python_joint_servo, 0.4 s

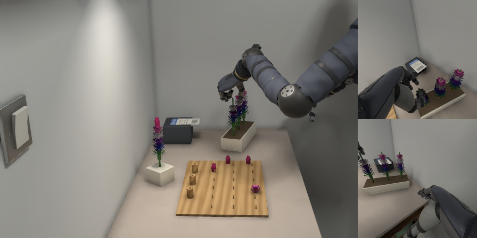R joints -33 18 -24 135 -29 -60 85, 336 -148 104, 34 37 -86, 78 -63 3, 96, tips 15 -12 123, 21 106 124, 4 106 125, -13 107 122, -28 104 102. L joints 43 26 -56 102 32 -65 64, 560 6 195, -3 -42 -91, -100 7 0, 22, tips 15 -21 124, 15 -72 125, 6 -43 74, -10 -40 66, -22 -39 59. Torso joints 773. Camera 115 1602 652, 36 -88 -30, -93 -37 -5
right.servo_j([-0.579, 0.310, -0.421, 2.360, -0.515, -1.050, 1.482])
right.gripper.move(0.096)
right.move_thumb(0.015, -0.012, 0.123)
right.move_index(0.021, 0.106, 0.124)
right.move_middle(0.004, 0.106, 0.125)
right.move_ring(-0.013, 0.107, 0.122)
right.move_little(-0.028, 0.104, 0.102)
left.servo_j([0.756, 0.459, -0.976, 1.779, 0.560, -1.131, 1.122])
left.gripper.move(0.022)
left.move_thumb(0.015, -0.021, 0.124)
left.move_index(0.015, -0.072, 0.125)
left.move_middle(0.006, -0.043, 0.074)
left.move_ring(-0.010, -0.040, 0.066)
left.move_little(-0.022, -0.039, 0.059)
torso.move(0.773)

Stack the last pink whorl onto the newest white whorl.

right.servo_j([-0.579, 0.311, -0.421, 2.360, -0.514, -1.050, 1.481])
left.servo_j([0.656, 0.634, -0.886, 1.940, 0.526, -1.166, 1.221])
left.gripper.move(0.021)
left.move_thumb(0.016, -0.021, 0.124)
left.move_ring(-0.010, -0.040, 0.065)
left.move_little(-0.021, -0.039, 0.059)
